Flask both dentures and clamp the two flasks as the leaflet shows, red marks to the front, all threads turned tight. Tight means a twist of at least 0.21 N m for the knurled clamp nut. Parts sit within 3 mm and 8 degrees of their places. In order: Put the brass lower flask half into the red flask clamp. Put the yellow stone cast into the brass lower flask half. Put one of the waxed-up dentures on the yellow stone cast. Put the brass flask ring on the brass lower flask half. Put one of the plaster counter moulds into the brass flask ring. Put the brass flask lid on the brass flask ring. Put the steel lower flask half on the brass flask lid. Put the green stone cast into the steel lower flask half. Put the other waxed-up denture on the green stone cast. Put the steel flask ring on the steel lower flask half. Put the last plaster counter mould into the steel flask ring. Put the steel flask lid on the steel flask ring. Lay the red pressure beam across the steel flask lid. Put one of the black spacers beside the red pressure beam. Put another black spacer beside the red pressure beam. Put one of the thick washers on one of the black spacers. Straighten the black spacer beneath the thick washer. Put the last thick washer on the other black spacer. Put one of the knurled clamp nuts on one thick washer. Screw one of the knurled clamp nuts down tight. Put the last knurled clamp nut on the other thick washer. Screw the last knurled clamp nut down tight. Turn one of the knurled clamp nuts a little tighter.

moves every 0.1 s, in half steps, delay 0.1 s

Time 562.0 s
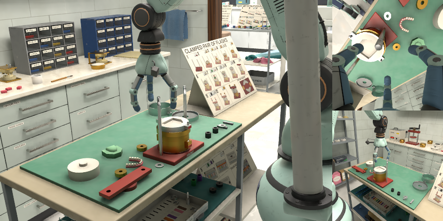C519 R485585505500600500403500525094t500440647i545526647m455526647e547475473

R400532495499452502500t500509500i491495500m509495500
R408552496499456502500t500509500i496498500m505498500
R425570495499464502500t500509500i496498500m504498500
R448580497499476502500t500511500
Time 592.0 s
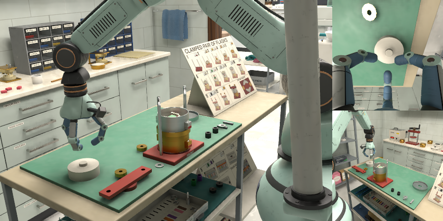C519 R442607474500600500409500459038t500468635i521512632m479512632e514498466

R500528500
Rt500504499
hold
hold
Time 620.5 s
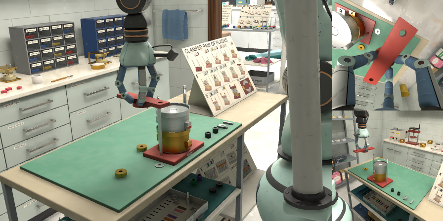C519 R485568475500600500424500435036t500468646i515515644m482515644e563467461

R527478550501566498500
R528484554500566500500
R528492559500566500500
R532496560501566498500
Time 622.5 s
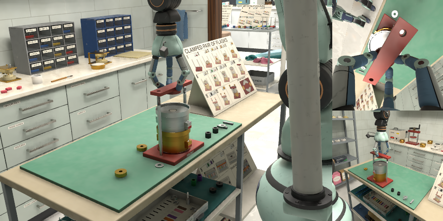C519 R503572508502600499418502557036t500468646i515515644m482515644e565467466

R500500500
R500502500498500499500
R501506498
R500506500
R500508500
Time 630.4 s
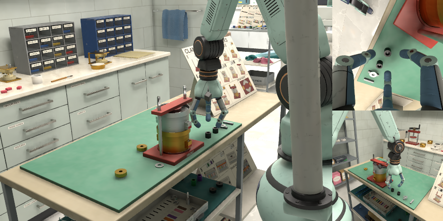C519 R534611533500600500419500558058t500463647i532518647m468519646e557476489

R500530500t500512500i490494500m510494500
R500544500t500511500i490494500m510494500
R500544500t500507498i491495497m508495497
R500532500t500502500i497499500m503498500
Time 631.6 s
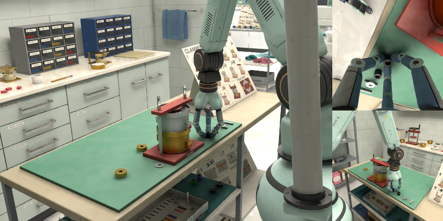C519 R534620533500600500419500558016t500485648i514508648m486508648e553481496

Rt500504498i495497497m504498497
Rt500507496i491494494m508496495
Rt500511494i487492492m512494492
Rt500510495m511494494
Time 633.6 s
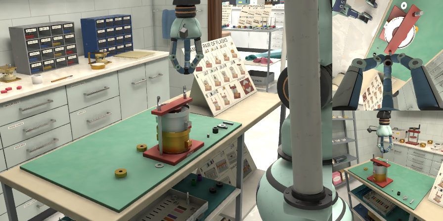C519 R512560511500600501419500558014t500486647i513508647m487508646e574465460

R423522424497498501500
R427528430
R440530441
R466534465
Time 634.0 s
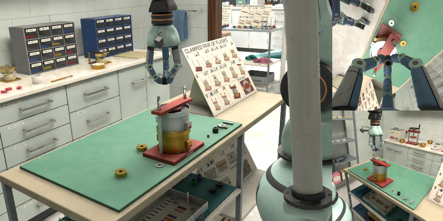C519 R497565496501600500418500558014t500486647i513508647m487508646e568466462

R484530486
R495516496
hold
hold
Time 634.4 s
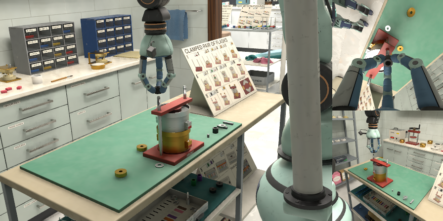C519 R496569494500600500418500558014t500486647i513508647m487508646e566467463

hold
R500502500
R500504500
R500508500
R500510500
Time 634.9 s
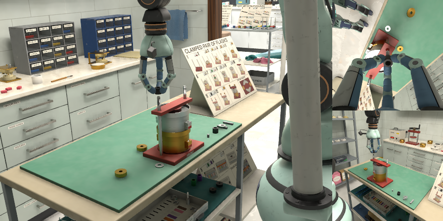C519 R496570494500600500418500558014t500486647i513508647m487508646e566467463

R500510500
R500510500
R500510500
R500510500
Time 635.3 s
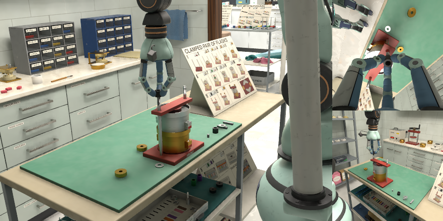C519 R496572494500600500418500558014t500486647i513508647m487508646e565467464

R500510500
R500510500
R500510500
R500512500
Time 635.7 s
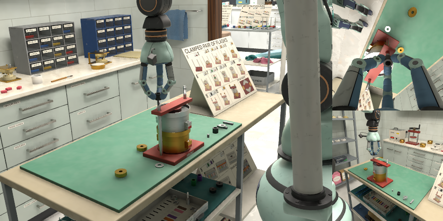C519 R496574494500600500418500558014t500486647i513508647m487508646e564467464

R500512500
R500510500
R500510500
R500510500
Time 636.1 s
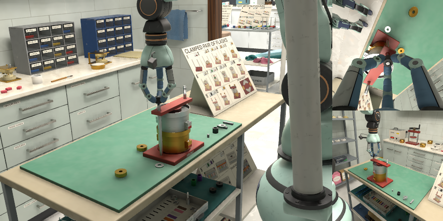C519 R496576494500600500418500558014t500486647i513508647m487508646e563468465

R500510500
R500510500
R500512500
R500512500i488492493m510494495
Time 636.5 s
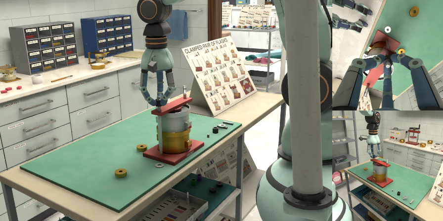C519 R496579494500600500418500558014t500486647i513508647m487508646e561468465

R500510500
R500510500
R500510500
R500510500
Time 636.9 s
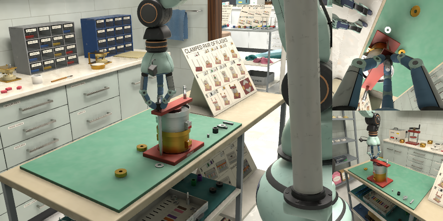C519 R496581494500600500418500558014t500486647i513508647m487507646e560468466

R500508500
hold
hold
R500500500
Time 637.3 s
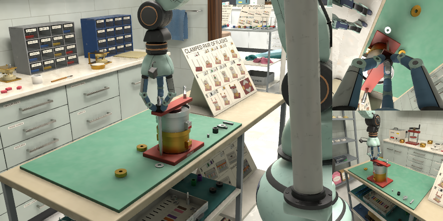C519 R496582494500600500418500558014t500486647i513508647m487507646e560468466

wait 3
Rt501508496i489493494m509495495
Rt500504498i495497497m504498498
Rt500499500i501500500m499500500
Rt500497500i502501500m498501500
Rt500496500i504502500m496502500
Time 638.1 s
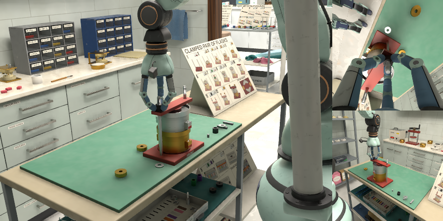C519 R496582494500600500418500558018t500484647i515509647m485508647e560468466

Rt500491500i507504500m493505500
Rm494504500
Rt500495500i504502500m497502500
Ri501501500
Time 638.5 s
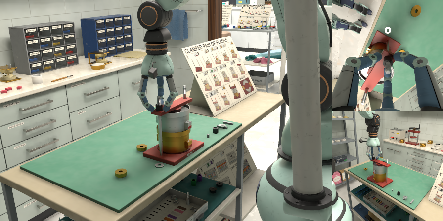C519 R496582494500600500418500558032t500476647i521512647m479512646e560468466

R500486500
R502464501
R511440510
R525422526
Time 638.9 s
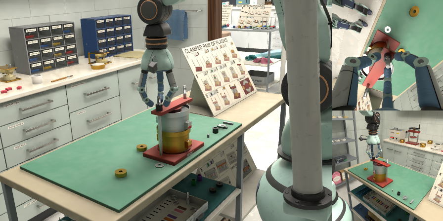C519 R496575495500600500418500558032t500476647i521512647m479512646e564467464

R543430547
R564456567
R574480579
R577494584
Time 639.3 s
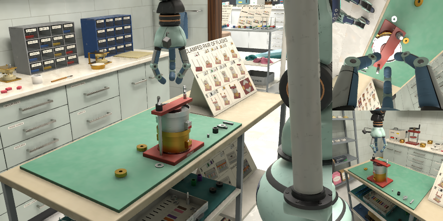C519 R509564508499600499418500558032t500476647i521512647m479512646e572465461

R578506585
R578518585
R574538579
R570558573503500497500
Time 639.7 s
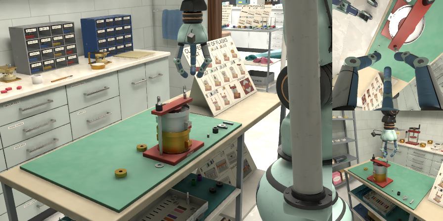C519 R525568525499600499418500558032t500476647i521512647m479512646e572466464

R559576563
R547592553
R539602541
R532606535
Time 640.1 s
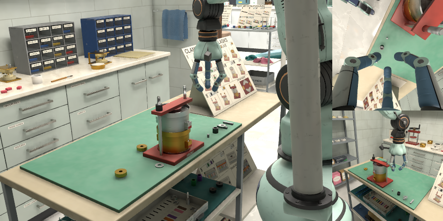C519 R536586537500600499418500558032t500476647i521512647m479512646e566469476

R530608530
R526600528
R519582519
R510560508
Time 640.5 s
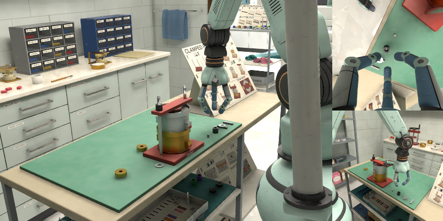C519 R541606543500600500418500558032t500476647i521512647m479512646e561476492

R504536501
hold
R500502500
hold
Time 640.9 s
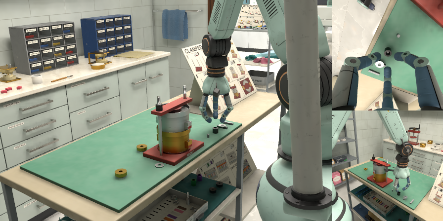C519 R542611543500600500418500558032t500476647i521512647m479512646e560478495

hold
R500514500
R499534497
R499546497
R498542499
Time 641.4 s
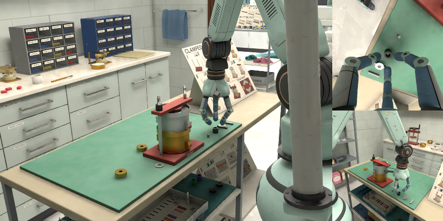C519 R541616543500600500418500558032t500476647i521512647m479512646e558481499

R500528500
hold
hold
Rt500503500i498498500m502499500
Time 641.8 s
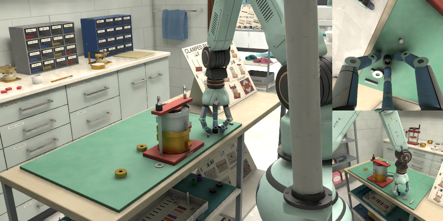C519 R541620543500600500418500558032t500476647i521512647m479512646e556483501

Rt500513500i489494500m510494500
Ri489494500
Rt500506500i494497500m505497500
Rt500504497i494496496m505497497
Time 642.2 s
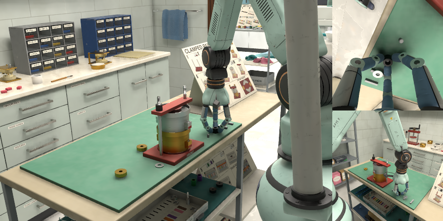C519 R541620543500600500418500558016t500485648i514509648m486508647e557483501

Rt500507496i490494494m509495495
Rt500509495i489493493m511494494
R500484500
R500460500
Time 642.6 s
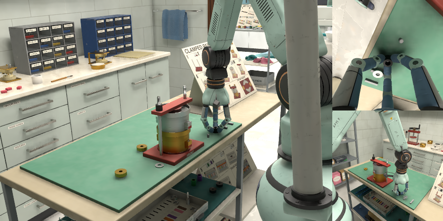C519 R541620543500600500418500558015t500486646i513508647m487508646e557482500

R497430497
R490404492
R481392483
R469390474
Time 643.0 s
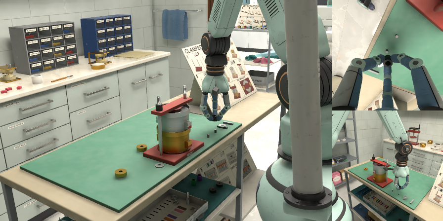C519 R540603542500600501418500558014t500486646i513508647m487508646e562474486

R459392467497502501500
R451398459
R444402455
R441408452
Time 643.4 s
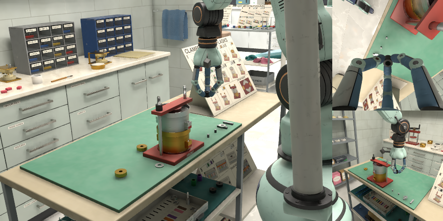C519 R531580534500600500419499559014t500486646i513508646m487508646e568467471

R436424448
R431444444
R446480456
R468514476
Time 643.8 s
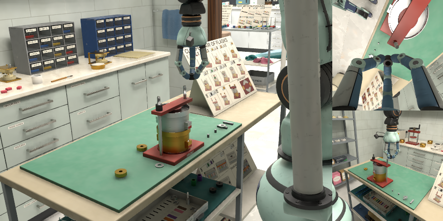C519 R517566523500600501419500559014t500486646i513508646m487508646e570466464

R486526491
hold
hold
hold
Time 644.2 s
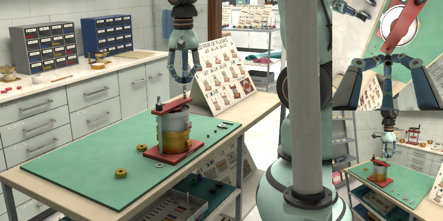C519 R515569521500600500419500558014t500486646i513508646m487508646e569466466

hold
R500504500
R500508500
R500510500
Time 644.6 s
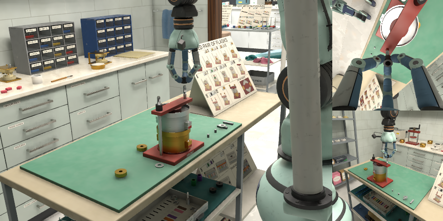C519 R515570521500600500419500559014t500486646i513508646m487508646e568466466

R500510500
R501510498
R501510498
R500510500
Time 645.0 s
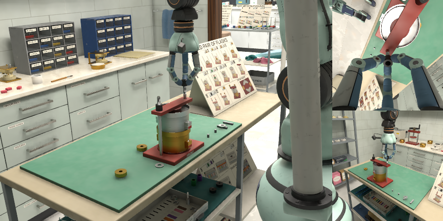C519 R515572521500600500419500558014t500486646i513508646m487508646e568467467

R500510500
R500510500
R500510500
R500510500
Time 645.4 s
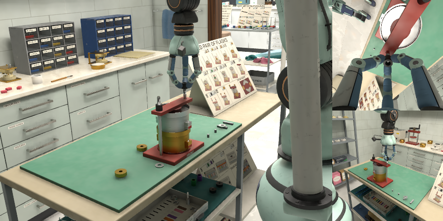C519 R515574521500600500419500558014t500486646i513508646m487508646e567467467

R500510500
R500510500
R500510500
R500512500
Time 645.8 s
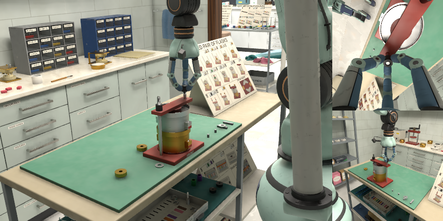C519 R515576521500600500419500558014t500486646i513508646m487508646e566467468

R500512500
R500510500
R500510500
R500510500
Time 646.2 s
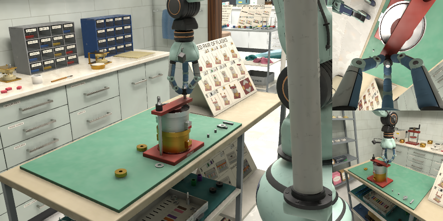C519 R515579521500600500419500558014t500486646i513508646m487508646e565468469

R500510500
R500510500t500507497i490492495m510494494
R500510500
R500510500
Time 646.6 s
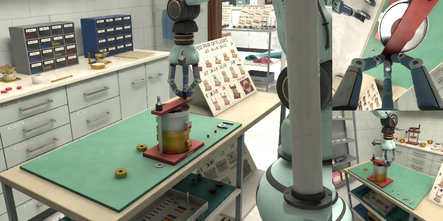C519 R515581521500600500419500558014t500486646i514508647m487507646e564468470

R500510500
hold
hold
R500500500
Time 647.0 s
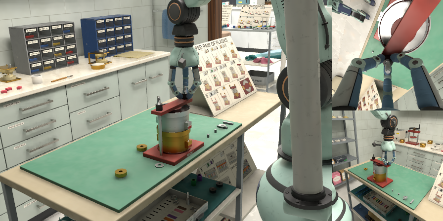C519 R515582521500600500419500558014t500485647i514507647m487507646e564468470

Rt500508496i489494494m509494495
hold
hold
hold
